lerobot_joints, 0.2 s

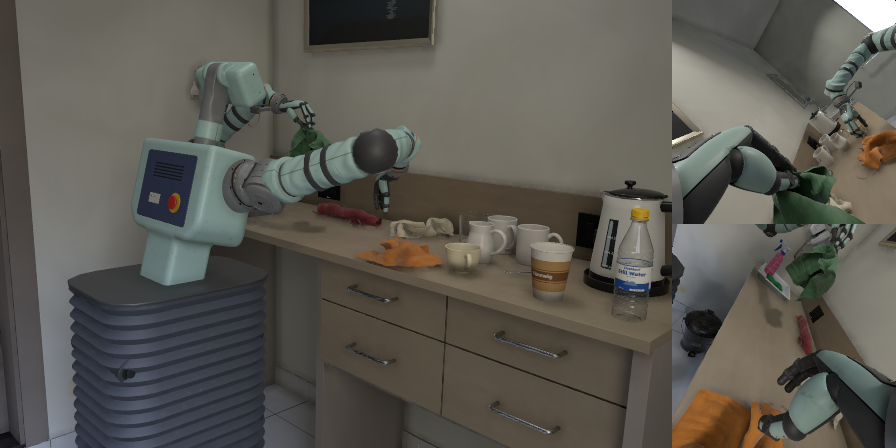R joints 57 109 -35 121 146 -61 -16, 443 -285 972, 2 3 -100, 51 86 3, 40, tips 13 13 104, 18 65 105, 3 66 105. L joints 83 64 -22 107 127 -68 13, 505 80 1162, 19 -54 -82, -27 78 -57, 0, tips 11 -34 105, 15 -44 106, 3 -43 105. Torso joints 147. Base. Camera -797 -1386 1259, 68 70 -20, 72 -70 2
{"right_j1.pos": 57.3, "right_j2.pos": 109.3, "right_j3.pos": -34.6, "right_j4.pos": 121.0, "right_j5.pos": 145.6, "right_j6.pos": -61.3, "right_j7.pos": -15.5, "right_grip.pos": 50, "right_thumb_x.pos": 12.9, "right_thumb_y.pos": 13.0, "right_thumb_z.pos": 104.3, "right_index_x.pos": 17.7, "right_index_y.pos": 65.5, "right_index_z.pos": 104.9, "right_middle_x.pos": 3.0, "right_middle_y.pos": 66.2, "right_middle_z.pos": 105.1, "left_j1.pos": 83.4, "left_j2.pos": 64.2, "left_j3.pos": -21.9, "left_j4.pos": 107.3, "left_j5.pos": 127.1, "left_j6.pos": -67.9, "left_j7.pos": 12.9, "left_grip.pos": 0, "left_thumb_x.pos": 11.1, "left_thumb_y.pos": -33.6, "left_thumb_z.pos": 105.2, "left_index_x.pos": 15.3, "left_index_y.pos": -44.3, "left_index_z.pos": 105.9, "left_middle_x.pos": 3.1, "left_middle_y.pos": -42.8, "left_middle_z.pos": 105.4, "t1.pos": 147.0, "forward.pos": 0.0, "left.pos": 0.0, "turn_left.pos": 0.0}

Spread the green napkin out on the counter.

{"right_j1.pos": 57.3, "right_j2.pos": 109.3, "right_j3.pos": -34.6, "right_j4.pos": 121.0, "right_j5.pos": 145.5, "right_j6.pos": -61.3, "right_j7.pos": -15.5, "right_grip.pos": 50, "right_thumb_x.pos": 12.9, "right_thumb_y.pos": 13.1, "right_thumb_z.pos": 104.1, "right_index_x.pos": 17.7, "right_index_y.pos": 65.3, "right_index_z.pos": 105.2, "right_middle_x.pos": 3.4, "right_middle_y.pos": 65.7, "right_middle_z.pos": 105.3, "left_j1.pos": 83.4, "left_j2.pos": 64.2, "left_j3.pos": -21.9, "left_j4.pos": 107.3, "left_j5.pos": 127.1, "left_j6.pos": -67.9, "left_j7.pos": 12.9, "left_grip.pos": 0, "left_thumb_x.pos": 14.1, "left_thumb_y.pos": -52.3, "left_thumb_z.pos": 98.1, "left_index_x.pos": 16.2, "left_index_y.pos": -32.0, "left_index_z.pos": 101.3, "left_middle_x.pos": 3.6, "left_middle_y.pos": -37.7, "left_middle_z.pos": 102.8, "t1.pos": 147.0, "forward.pos": -0.1, "left.pos": 0.0, "turn_left.pos": 0.0}
